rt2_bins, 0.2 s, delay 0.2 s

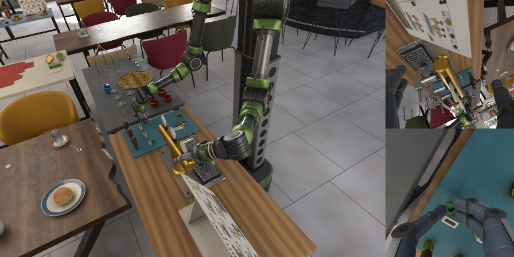R 527 -346 28, -1 1 -100, -54 84 1, 10, tips 0 -13 145, 12 14 147, -12 13 147. L 584 359 293, 7 -54 -84, 83 -44 35, 126, tips 0 75 146, 12 -74 147, -12 -74 147. Base. Camera 893 893 1003, -39 -65 -66, -82 57 -8

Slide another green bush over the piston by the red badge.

0 124 151 157 128 130 147 255 128 128 128 128 128 128 128 128 128 128 128 128 128 128 128 0 128 128 128 128 128 128 128 128 128 128 128 128
